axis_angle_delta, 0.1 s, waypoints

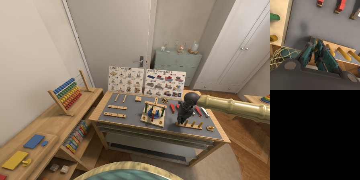R 632 -201 78, 0 0 -100, 11 -99 0, 8. Base. Camera 133 24 700, 76 22 -61, 28 -96 0

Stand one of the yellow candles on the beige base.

position: 0.0 0.0 1.5; rotation: 0.40 -0.81 -0.44 0.6; gripper: 0.7
base: 0.0 0.0 0.0
